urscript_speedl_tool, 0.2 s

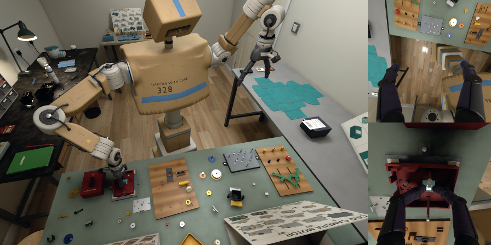R -320 859 426, 0 100 0, -19 0 98, 12, tips 0 -15 145, 0 13 146. L 297 410 666, 0 100 0, -92 0 -40, 126, tips 0 75 146, 0 -74 147. Base. Camera 888, -1 71 70, 100 1 0

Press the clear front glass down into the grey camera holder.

speedl(in_tool([0.003, -0.001, 0.009, 0.00, 0.00, 0.00]), a=5) # right
rq_move(255) # right
set_thumb([0.000, 0.000, 0.000]) # right
set_index([0.000, 0.000, 0.000]) # right
speedl(in_tool([0.000, 0.000, 0.000, 0.00, 0.00, 0.00]), a=5) # left
rq_move(0) # left
set_thumb([0.000, 0.000, 0.000]) # left
set_index([0.000, 0.000, 0.000]) # left
set_base([0.000, 0.000, 0.00])
